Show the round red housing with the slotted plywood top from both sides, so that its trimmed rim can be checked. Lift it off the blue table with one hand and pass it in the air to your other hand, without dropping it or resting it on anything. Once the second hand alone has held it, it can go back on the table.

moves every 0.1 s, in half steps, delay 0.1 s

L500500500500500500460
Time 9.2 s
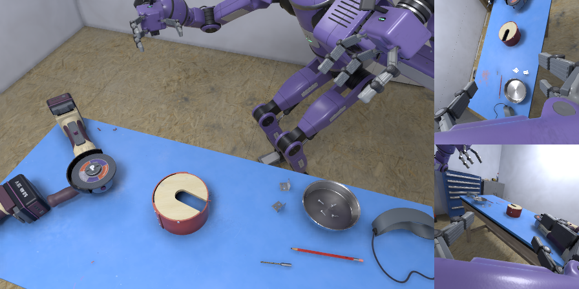C550 R453632479535507406406501465128e493666579 L565599371442574467490534594128e658614380

L488500494502502499460
L467500483503504498460
L443504471504510495500
L424512463505514494460
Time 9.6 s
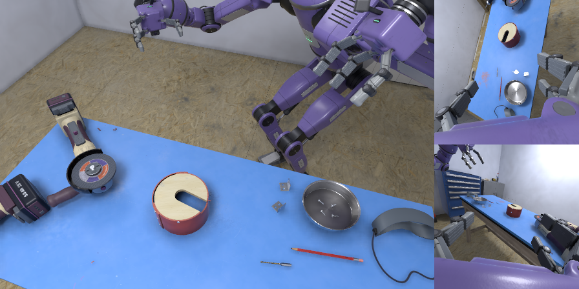C550 R453631479535507406406501465128e493666579 L560599369442576470493532594119e656612378

L410524458507518492460
L404536453510524493475
L404548453511526491500
L406556456511526491500
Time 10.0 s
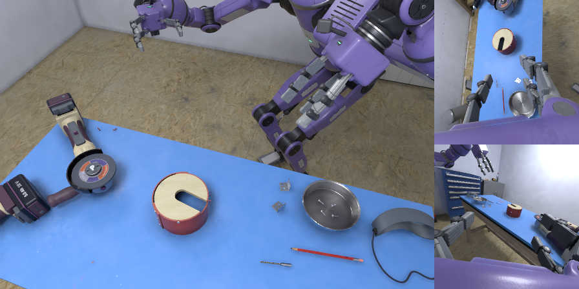C550 R453632479535507406406501465128e493666579 L540605359444581484510526596067e646604373

L410564461511528491500
L412570464512530493500
L416574466512530496500
L418578469512530496500
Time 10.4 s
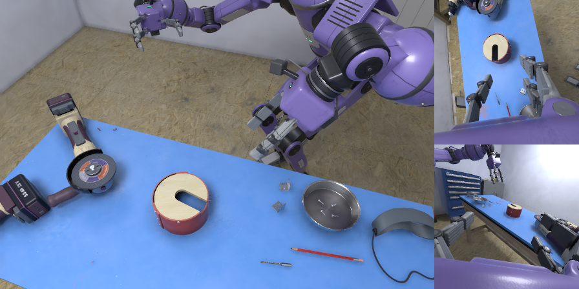C550 R453632479535507406406501465128e493666579 L520620351449586505533514593067e632594369

L422582474512528496500
L423586478513528497500
L432584484512524499500e390478498
L443576491509520498500e406500502
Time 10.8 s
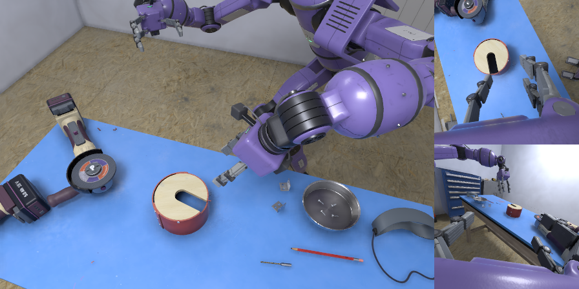C550 R453632479535507406406501465128e493666579 L503638346456586524553503585067e610583367

L458562502506514501500
L470546507
L484528505
L494510502500500500500
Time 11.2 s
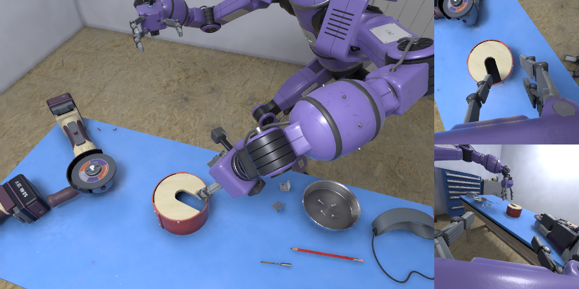C550 R453632479535507406406501465128e493666579 L495650347459585531560500580067e594584368

hold
hold
L498504501
L489520506500498500500
